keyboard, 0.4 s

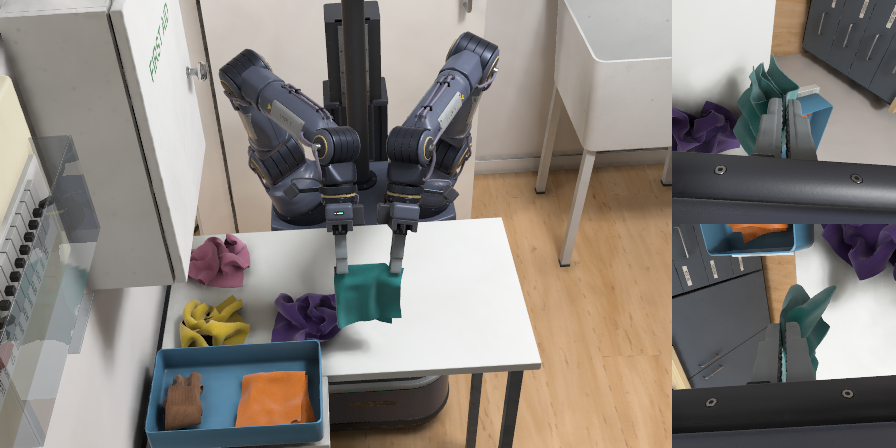R -44 1099 1122, 1 83 -55, -2 55 83, 4. L 54 1104 1123, -15 82 -56, 8 -55 -83, 4. Base. Camera 2169, -3 66 75, 100 5 0

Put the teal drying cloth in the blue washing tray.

R> a66 r2 s52 k10 x3 L> a66 r3 s55 k10 x2
